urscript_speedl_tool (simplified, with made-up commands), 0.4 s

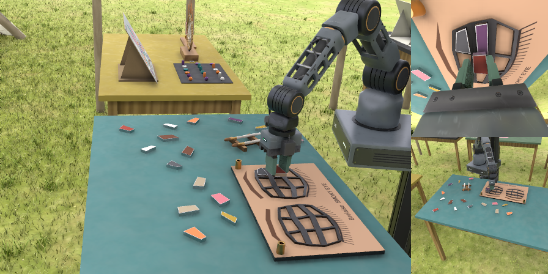R 224 589 1175, 0 100 0, 92 0 38, 29. Base. Camera 1441, 2 40 92, 100 -5 0

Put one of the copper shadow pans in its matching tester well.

speedl(in_tool([-0.042, 0.004, 0.017, -0.01, -0.01, 0.21]), a=5)
rq_move(254)
set_base([0.000, 0.000, 0.000])
